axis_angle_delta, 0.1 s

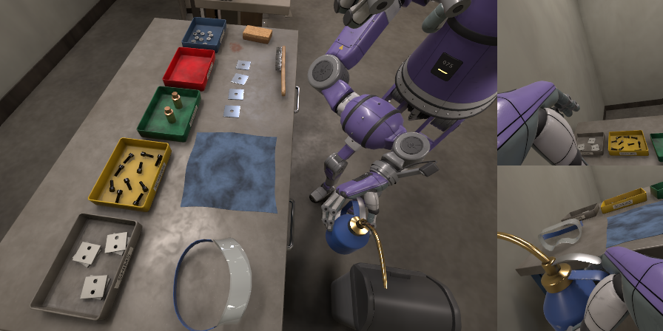R 509 139 579, 59 57 -58, 69 -72 0, 69, tips 14 7 124, 20 91 125, 3 90 125, -13 85 122. L 567 24 1016, 20 -44 -87, -89 30 -35, 96, tips 15 12 123, 21 -106 124, 4 -106 125, -13 -107 122. Camera 791 118 1106, -32 -41 -85, -80 60 1

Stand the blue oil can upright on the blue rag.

right position: 0.8 -2.5 2.7; rotation: 0.62 -0.79 0.01 0.2; gripper: 5.4; thumb: 0.2 3.7 -0.7; index: 0.0 -2.4 -0.1; middle: 0.1 -1.3 -0.1; ring: 0.0 -0.5 0.0
left position: -0.1 0.0 0.1; rotation: 0.34 -0.94 0.02 0.1
